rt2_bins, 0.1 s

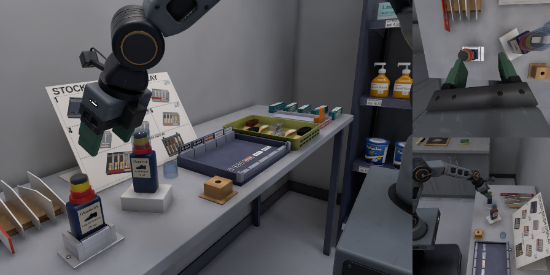R 551 248 203, 53 4 -85, 10 -100 2, 63. Base. Camera 127 526 346, 57 -76 -30, -81 -59 -4

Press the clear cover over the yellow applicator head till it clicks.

0 126 109 132 127 127 118 85 128 128 128
